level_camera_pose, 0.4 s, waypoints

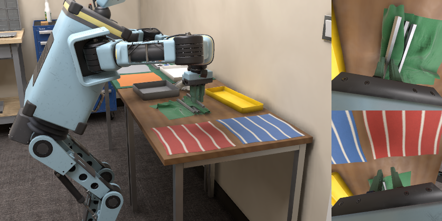R 127 500 1528, -1 100 0, -92 -1 -40, 23. L 131 564 1738, 1 100 0, -95 1 -32, 14. Base. Camera 1381, 0 34 94, 100 1 0
R532625632499600500408499460023 L533641685501600500405501468014 B500500500

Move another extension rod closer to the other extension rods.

L533643685501600500406501467008
